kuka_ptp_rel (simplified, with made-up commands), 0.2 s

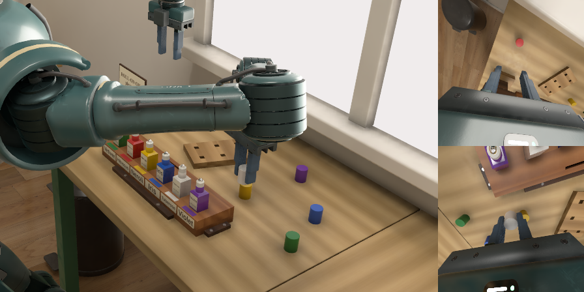R joints 105 48 -115 106 -84 74 -121, 447 -218 85, 0 1 -100, 6 100 1, 25. L joints 105 34 -106 71 -76 87 -131, 566 229 166, 0 0 -100, 23 -97 0, 40. Torso joints 366. Base. Camera -242 -943 699, 57 66 -49, 79 -61 7

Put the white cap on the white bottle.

R: PTP_REL {A1 2.40, A2 0.46, A3 2.76, A4 7.80, A5 1.02, A6 2.84, A7 -12.92}
R: GRIP(0.2)
L: PTP_REL {A1 -0.07, A2 0.05, A3 -0.03, A4 0.06, A5 -0.04, A6 -0.10, A7 0.01}
SET_torso({t1 0.8})
